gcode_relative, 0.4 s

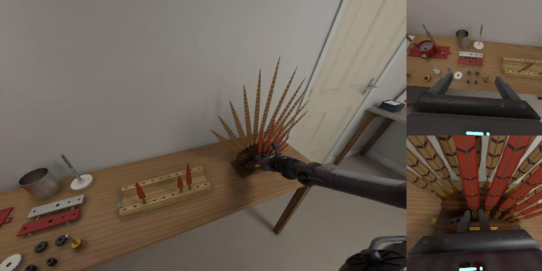R 578 -509 94, 86 -9 -50, 0 -98 17, 19. L 387 418 327, 71 0 -71, 0 -100 0, 100. Base. Head -20 35. Camera 136 -30 646, 77 -28 -58, -34 -94 0

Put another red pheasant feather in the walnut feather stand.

T1 G91 G1 X-7.3 Y0.8 Z1.0 A0.0 B0.0 C0.0 S26.1
T2 G91 G1 X0.3 Y-0.2 Z-0.1
